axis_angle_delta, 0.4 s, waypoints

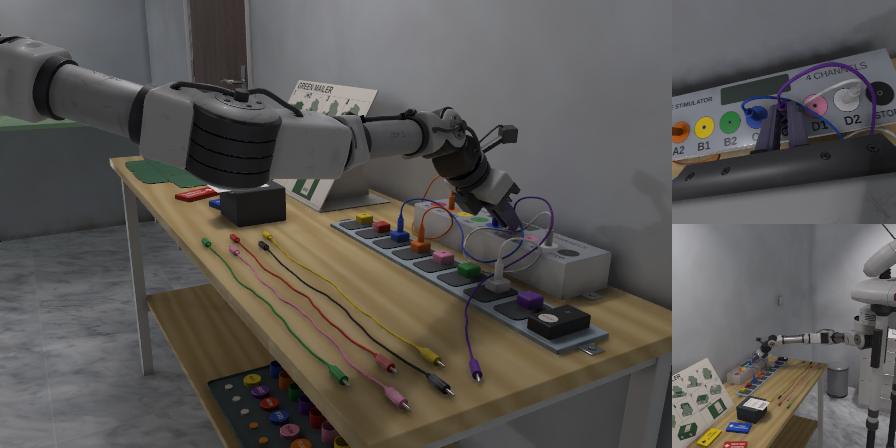R 1018 92 81, 68 19 -71, 28 -96 1, 10. Base. Camera 536 -773 368, 20 93 -30, 98 -21 0

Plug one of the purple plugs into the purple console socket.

position: 0.0 0.0 0.3; rotation: -0.27 -0.96 -0.05 0.5; gripper: 2.2
base: 0.0 0.0 0.0
